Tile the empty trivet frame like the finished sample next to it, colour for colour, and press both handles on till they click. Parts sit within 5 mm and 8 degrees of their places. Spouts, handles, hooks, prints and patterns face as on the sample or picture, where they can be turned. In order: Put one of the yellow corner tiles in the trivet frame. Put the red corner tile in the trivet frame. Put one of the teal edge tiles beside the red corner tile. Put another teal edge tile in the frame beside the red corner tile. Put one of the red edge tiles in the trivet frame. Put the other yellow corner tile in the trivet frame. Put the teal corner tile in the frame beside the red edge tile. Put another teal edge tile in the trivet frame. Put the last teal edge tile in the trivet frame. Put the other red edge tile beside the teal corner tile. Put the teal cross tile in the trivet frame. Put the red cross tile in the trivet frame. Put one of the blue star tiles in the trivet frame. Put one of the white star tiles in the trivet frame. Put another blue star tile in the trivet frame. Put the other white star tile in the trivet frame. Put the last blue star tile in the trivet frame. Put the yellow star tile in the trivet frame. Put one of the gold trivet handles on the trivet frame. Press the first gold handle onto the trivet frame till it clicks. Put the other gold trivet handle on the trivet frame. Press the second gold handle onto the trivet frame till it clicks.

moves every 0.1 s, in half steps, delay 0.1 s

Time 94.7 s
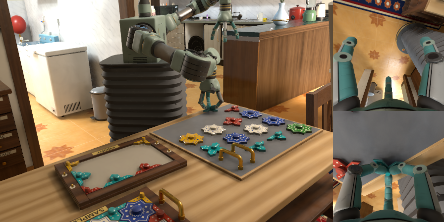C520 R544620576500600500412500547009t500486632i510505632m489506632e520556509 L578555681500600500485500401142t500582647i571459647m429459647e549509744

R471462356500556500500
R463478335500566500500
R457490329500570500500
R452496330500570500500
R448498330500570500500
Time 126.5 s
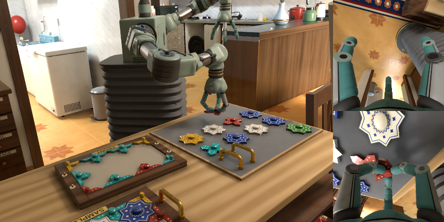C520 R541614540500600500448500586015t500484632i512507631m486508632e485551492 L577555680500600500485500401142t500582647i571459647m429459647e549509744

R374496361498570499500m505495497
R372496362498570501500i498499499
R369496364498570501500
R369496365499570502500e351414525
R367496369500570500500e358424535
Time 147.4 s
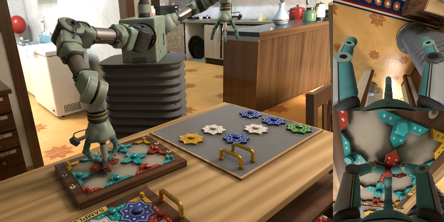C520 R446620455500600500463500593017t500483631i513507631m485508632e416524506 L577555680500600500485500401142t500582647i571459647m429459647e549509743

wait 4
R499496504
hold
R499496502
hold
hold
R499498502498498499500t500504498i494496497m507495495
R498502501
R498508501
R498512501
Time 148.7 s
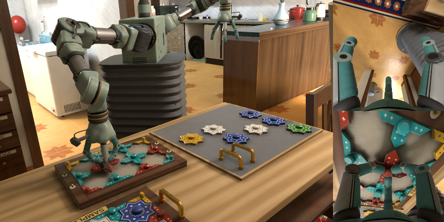C520 R446621455500600500463500593017t500483632i513507632m485508632e416524506 L577555680500600500485500401142t500582647i571459647m429459647e549509743

R499512502
R499512502t500504498i495497497m506496496
R499508502t500501499i498499499m502499499
Rt500499500i501500500m499500500
Rt500498500i502501500m498501500
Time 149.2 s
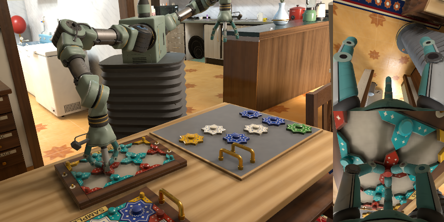C520 R446624455500600500463500593018t500482632i514507632m485508632e416525506 L577555680500600500485500401142t500582647i571459647m429459647e549509743

Rt500497500i503502500m497502500
Rt500497500i503502500m497502500
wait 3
R498488501i501501500
R501476504
R518456518i502501500
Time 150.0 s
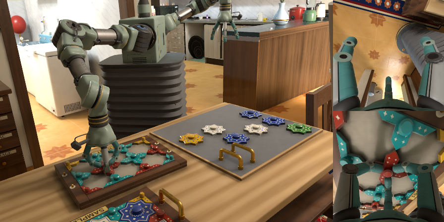C520 R446623455500600500463500593026t500478632i518509632m481510632e416525506 L577555680500600500485500401142t500582647i571459647m429459647e549509743

R542444535t500496500i504503500m497502500e492468512
R578448560500504500500i505503501m496503501e500466508
R609460584500508500500e511474499
R631478601502510501500t500498500
R641488610500510500500i501501500
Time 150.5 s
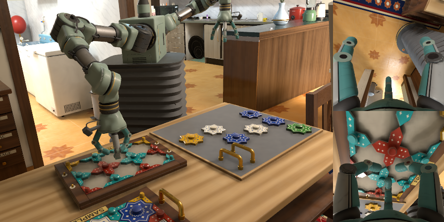C520 R456615463500600499464500593035t500475632i522512633m478512632e416519507 L577555680500600500485500401142t500582647i571459647m429459647e549509743

R644496613501510498500
R644496613501512498500e562524460
R644498613501512498500e572536454
R644496613501512498500e586550450
R644496613501512498500e603560449
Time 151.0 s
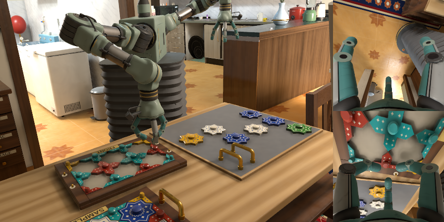C520 R488614487500600500472500596037t500473632i523513633m477513633e429523499 L577555680500600500485500401142t500582647i571459647m429459647e549509743

R644496613501512498500e617570451
R644498611500512500500
R644498613500512500500
R644496613500512500500
R644496613501512498500
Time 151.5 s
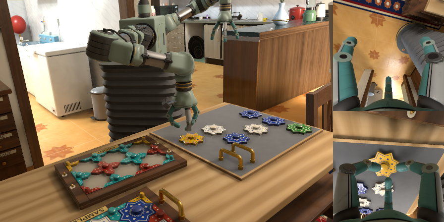C520 R518614509500600500480500598037t500473632i523513633m477513633e456539490 L578555680500600500485500401142t500582647i571459647m429459647e549509743

R644496613501510498500e679582507
R644496613501510498500
R644496613500510500500
R644496613500512500500
R644496613500512500500
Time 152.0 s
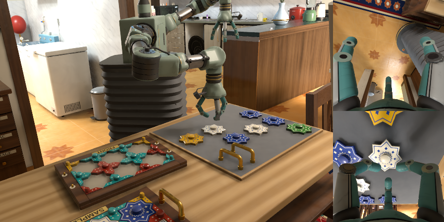C520 R548614531500600500487500599037t500473632i523513633m477513633e492553495 L578555680500600500485500401142t500582647i571459647m429459647e549509744

R644496613501510498500
R642498613501510498500
R637498609501510498500
R618504595
R593510575
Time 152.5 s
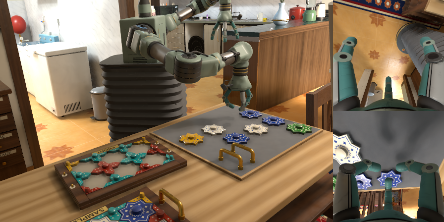C520 R577614553500600501495499600037t500473632i523513633m477513633e523558512 L578555680500600500485500401142t500582647i571459647m429459647e549509744

R557512546499502498500
R529510523
hold
R499502502
hold
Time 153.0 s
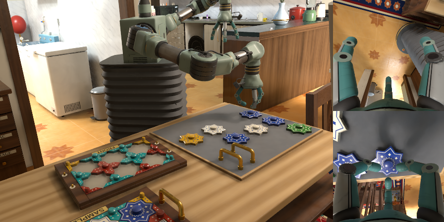C520 R587616561500600500496500600037t500473632i523513633m477513633e530560519 L577555681500600500485500401142t500582647i571459647m429459647e549509744

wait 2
R498498499
hold
R496498499
R497500497
hold
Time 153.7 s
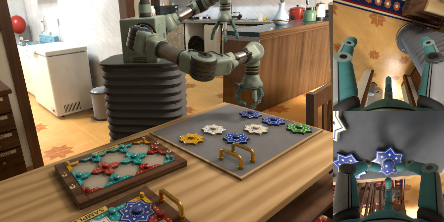C520 R587617561500600500496500600037t500473632i523513633m477513633e530560519 L578555681500600500485500401142t500582647i571459647m429459647e549509744

hold
hold
R498512501
R498528501
R498540501
R498542499t500505501i496498500m504498500
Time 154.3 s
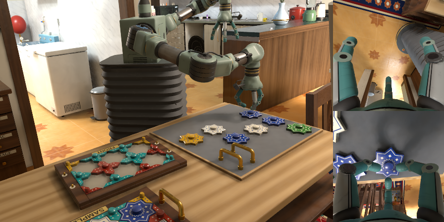C520 R587620561500600500496500600037t500473632i523513633m477513633e529562519 L578555681500600500485500401142t500582647i571459647m429459647e549509744

R496532499i491495500m505498500
R498522499500500500500t500505500i496498500m505498500
R498510501t500503500i495497500m505498500
Rt500503500i497498500m500500499
Rt500503500m499500500
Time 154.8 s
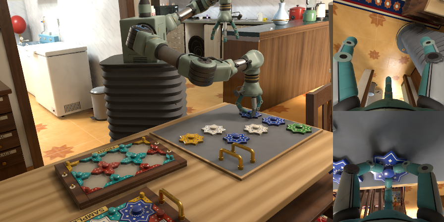C520 R587625561500600500496500600024t500479633i517509632m482510633e529565520 L577555681500600500485500401142t500582647i571459647m429459647e549509744

Rt500499500i499500500m501500500
Rt500501499i496498498m505497498
Rt500504497i493496496m508495496
Rt500506497i491495495m509495495
hold
R496496499
R496486499
R486468490
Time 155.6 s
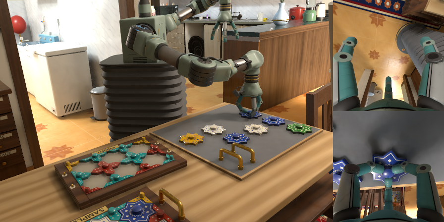C520 R587625561500600500496500600021t500481632i515508632m484509632e529565520 L578555681500600500485500401142t500582647i571459647m429459647e549509744

R469442478
R436434454500498500500
R396442428500496500500
R365464406500494500500
R346480394500492500500
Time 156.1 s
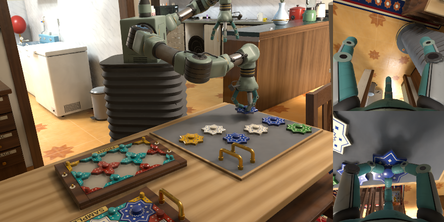C520 R576616553500600500495500600021t500481632i515508632m483509632e517558508 L578555681500600500485500401142t500582647i571459647m429459647e549509744

R338492392502492501500
R338494392501492502500
R337496394499492502500
R337496396499492502500
R334496397
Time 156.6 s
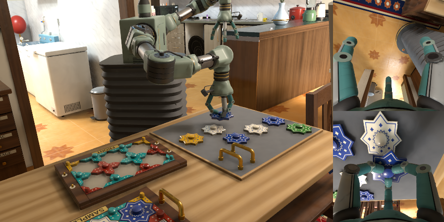C520 R544615531501600500489500599021t500481632i515508632m483509632e481551492 L577555680500600500485500401142t500582647i571459647m429459647e549509744

R334496399500494500500
R334494399500494500500
R334494399499492502500i493495495
R331494400499492502500e340394542
R331494400499492502500e353404555
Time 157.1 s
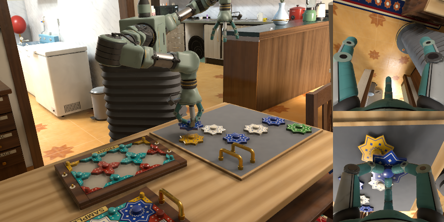C520 R511615510500600501484500599021t500481632i515508632m484509632e443530493 L577555680500600500485500401142t500582647i571459647m429459647e549509744

R333496403498494499500e364416564
R332498405498494499500e382428567
R346508415498494499500e410448559
R372520431e438472542
R412528453
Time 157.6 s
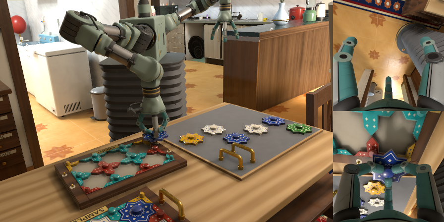C520 R478616491500600500480500598021t500481632i515508632m484509632e420516505 L577555680500600500485500401142t500582647i571459647m429459647e549509743

R451526475
R478518489
hold
R498502501
hold
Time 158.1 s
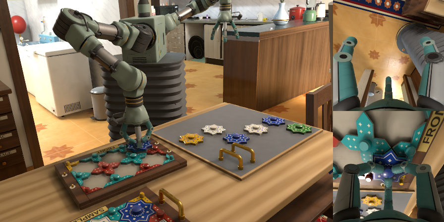C520 R470620486500600500479500598021t500481632i515508632m484509632e419517506 L578555680500600500485500401142t500582647i571459647m429459647e549509743

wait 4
R499496504
hold
R499496504
hold
hold
Ri493494495
hold
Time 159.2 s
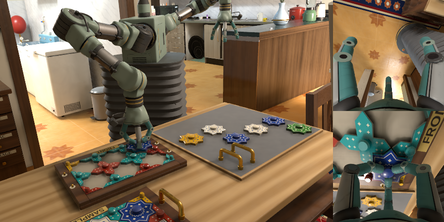C520 R470620486500600500479500598021t500481632i515508632m484509632e419517506 L577555680500600500485500401142t500582647i571459647m429459647e549509743

hold
R499496504500498500500
R498498506500496500500
R498500506
R499504504500496500500
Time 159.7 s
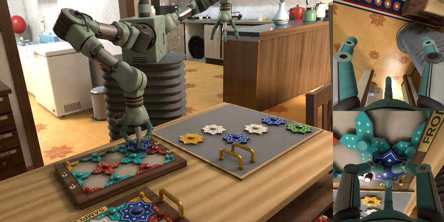C520 R470621487500600500478500598021t500481632i515507632m484509632e419517506 L577555680500600500485500401142t500582647i571459647m429459647e549509743

R499508504
R499510502
R499510502
R499508502
R499506502
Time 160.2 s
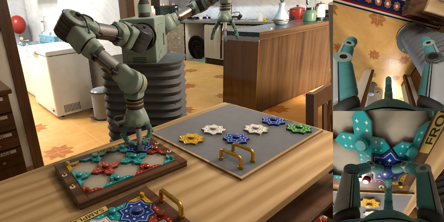C520 R470623487500600500477500597021t500481632i515507632m484509632e420518505 L577555680500600500485500401142t500582647i571459647m429459647e549509743

hold
Rm507495496
hold
hold
Rt500503499i496497498m504498498
Rt500501500i499500500m501500500
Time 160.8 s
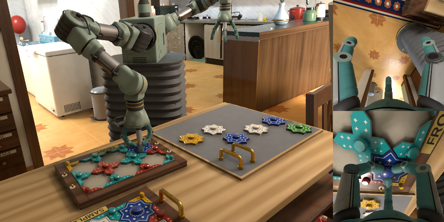C520 R470624487500600500477500597023t500480632i516508632m483509632e420518505 L577555680500600500485500401142t500582647i571459647m429459647e549509743

Rt500498500i501501500m499501500
R497498503t500497500i502501500m498501500
Rt500496500i503502500m497502500
Ri503502500m497502500
Rt500497500i503502500m497502500
Ri503501500
R499492502t500498500i501500500m498501500
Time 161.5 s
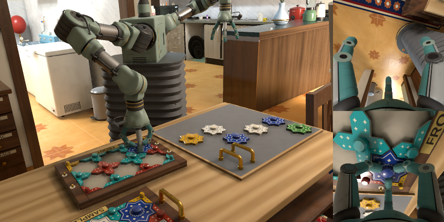C520 R470624487500600500477500597031t500475632i519510632m479511632e420518505 L577555680500600500485500401142t500582647i571459647m429459647e549509743

R499482502t500499500m499500500
R512464508t500501500i501501500
R536446521500502500500
R576442541t500499501i503503501m499501501
R617454562500504500500e554520464
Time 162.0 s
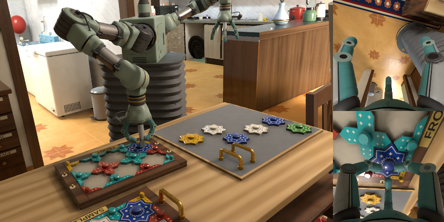C520 R475617489500600500477500597033t500475632i521511632m478512632e420516505 L577555680500600500485500401142t500582647i571459647m429459647e549509743

R650472578500506500500e590550443
R666486586500508500500m499501500e613574433
R672494590
R673496591501506498500
R673498591501508498500
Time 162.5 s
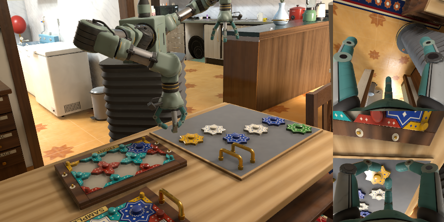C520 R507614506499600500481500598037t500474633i523513633m477513633e443529493 L578555680500600500485500401142t500582647i571459647m429459647e549509743

R673498591501508498500
R658500586
R634506575500504500500
R594510555e614556510
R553510532
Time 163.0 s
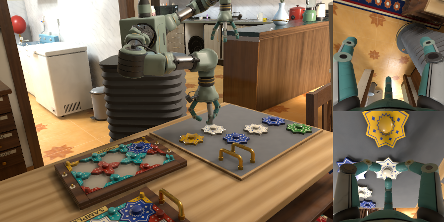C520 R538615521499600500485499599037t500474633i523513633m477513633e474549491 L578555680500600500485500401142t500582647i571459647m429459647e549509743

R521506514
R505504504
hold
hold
hold
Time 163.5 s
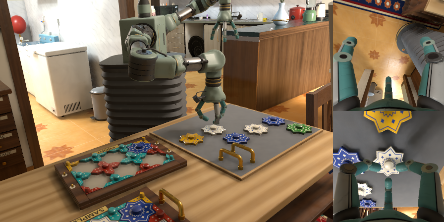C520 R541616523500600500485500599037t500474633i523513633m477513633e478551491 L577555680500600500485500401142t500582647i571459647m429459647e549509744

R498498501
hold
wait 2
R497514503
R496528505
R496542505
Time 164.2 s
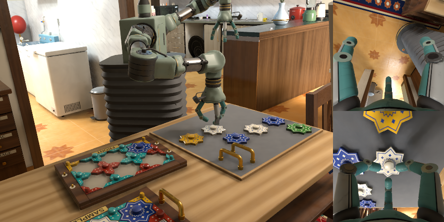C520 R540619523500600500485500599037t500474633i523513633m477513633e478551491 L577555680500600500485500401142t500582647i571459647m429459647e549509744

R496542505t500505500i496498500m504498500
R497534503t500506500i495498500
R497522503i495498500m504498500
Rt500503500i495497500m504498500
Rt500503500i496497500m504498500
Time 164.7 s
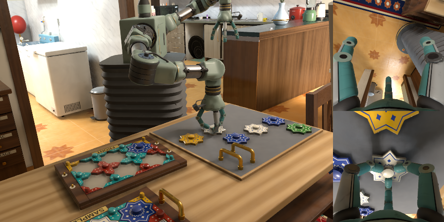C520 R540625523500600500485500599026t500480633i518510633m481511633e478554492 L577555680500600500485500401142t500582647i571459647m429459647e549509744

Ri497498500m500500501
R498502501t500500499i499499499m502499499
Rt500502497i496498496m506497496
Rt500505496i493496494m509495494
Rm508495495
Rt500504498i493497496m507495496
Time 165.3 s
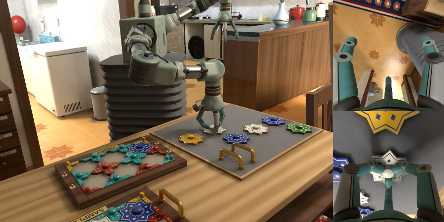C520 R540625523500600500485500599021t500481631i515508631m483510631e478554492 L578555680500600500485500401142t500582647i571459647m429459647e549509744

R499494502
R499484502
R488464497t500503499i495498498m506496497
R469440485t500502499i497499499m505497498
R433432466
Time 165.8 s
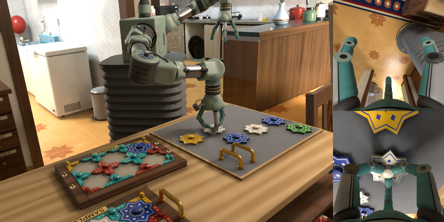C520 R540623523500600500485500599021t500481631i515508631m483510631e477552491 L578555680500600500485500401142t500582647i571459647m429459647e549509744

R394442444i496498498m505496497
R359462425t500503498i495498497m506496496
R342478414500498500500t500504497i494497496m507495495
R334488412
R332492411
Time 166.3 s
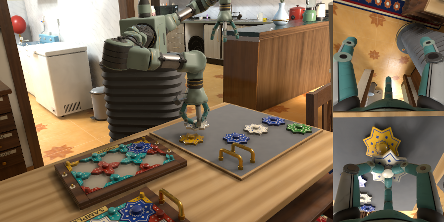C520 R516614510500600500485500599021t500480631i514508631m483509631e448533492 L577555680500600500485500401142t500582647i571459647m429459647e549509744

R332494411t500504498e363402556
R333496409e373416563
R333496409500498500500e389432565
R330496410e404446565
R330496410498498499500
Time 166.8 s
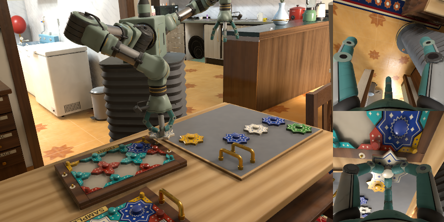C520 R483614491500600501484499599021t500480631i514508631m483509631e423516504 L577555680500600500485500401142t500582647i571459647m429459647e549509743

R332498411498498499500
R348508420
R376520434
R413528456
R453526476
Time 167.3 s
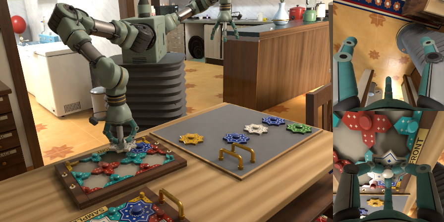C520 R453616475501600500483500599021t500480631i514508631m483509631e412513512 L577555680500600500485500401142t500582647i571459647m429459647e549509743

R479518492
hold
R498502501
hold
hold
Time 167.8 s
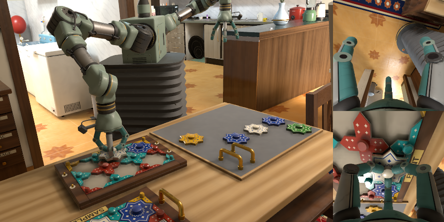C520 R449620473500600500483500598021t500480631i514508631m483509631e412515511 L578555680500600500485500401142t500582647i571459647m429459647e549509743

hold
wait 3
R499496502500498500500
R499498502500494500500
R501502502500492500500
R499506502e499514496
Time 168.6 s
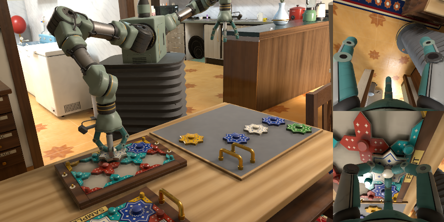C520 R449620472500600500480500598021t500480631i514508631m483509631e412515511 L577555680500600500485500401142t500582647i571459647m429459647e549509743

R499510502i495496497m507495495e499514496
R499510502
R499510502
R499510502
R498510501
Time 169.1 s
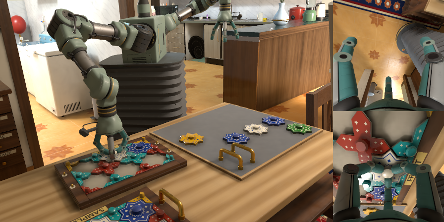C520 R449623472500600500479500598021t500480631i515507631m483509631e412517510 L577555680500600500485500401142t500582647i571459647m429459647e549509743

hold
hold
R499496502
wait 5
Ri496498498m506495497
Rt500501499i498499499m502498498
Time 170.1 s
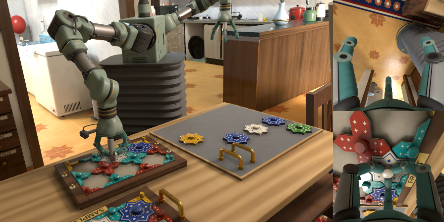C520 R449624472500600500479500598021t500480631i515507631m483509631e412518510 L577555680500600500485500401142t500582647i571459647m429459647e549509743

R497494503t500499500i501500500m499500500
Rt500498500i502501500m498501500
Rt500497500i503502500m498502500
R499496502m498502500
Ri503502500
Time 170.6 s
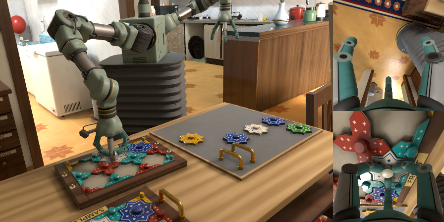C520 R449623473500600500479500598027t500477631i517509631m480510631e412517510 L577555680500600500485500401142t500582647i571459647m429459647e549509743

Ri503502500
R499492502t500499501i503502501
R498484501i502502501m500501501
R509468505
R530450511
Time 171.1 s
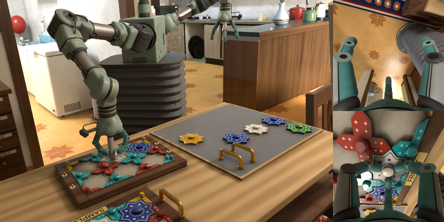C520 R449622473500600500479500598032t500475632i521512632m479512632e412516511 L577555680500600500485500401142t500582647i571459647m429459647e549509743

R569444520t500498500i502502500m498501500
R610454530m498501500
R643470540e560504457
R662486545e575526445
R670492546
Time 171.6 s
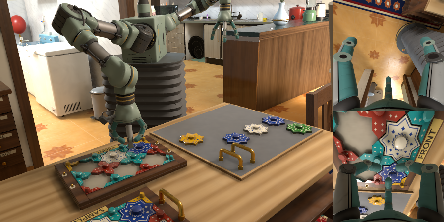C520 R471614478500600500479500598036t500474632i522513632m477513633e420514506 L578555680500600500485500401142t500582647i571459647m429459647e549509743

R670496546
R669496548
R669498550
R671498550
R671498548
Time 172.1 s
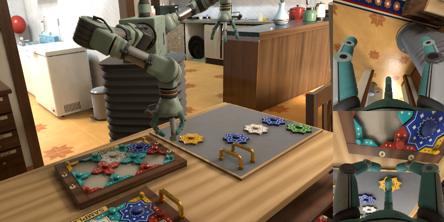C520 R506614487500600500479500598037t500474632i523513632m477513633e442526494 L577555680500600500485500401142t500582647i571459647m429459647e549509743

R670498546
R670496546
R669496548
R667496547e660594509
R652502545e653572520
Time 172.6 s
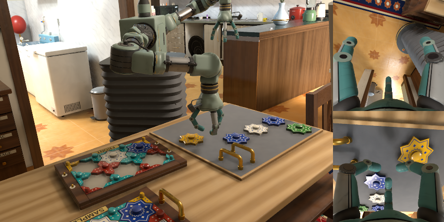C520 R540614496500600501479499598037t500474632i523514632m477513633e470548490 L578555680500600500485500401142t500582647i571459647m429459647e549509744

R629506538
R590508528
R549508517
R519506508
R503504503
